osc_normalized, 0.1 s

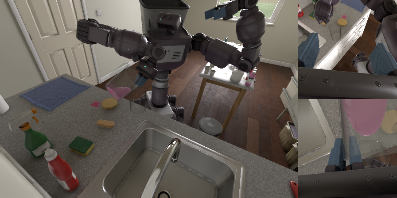R 517 -300 1153, 21 -58 -79, -86 -49 13, 11. L 407 89 1439, -14 -92 -37, -97 20 -14, 94. Camera 1127 -413 1532, -76 21 -61, 24 97 4

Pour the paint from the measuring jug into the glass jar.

[-0.005, 0.014, -0.002, -0.060, -0.030, 0.002, 1.00, 0.000, 0.000, 0.000, 0.000, 0.000, 0.000, -1.00]
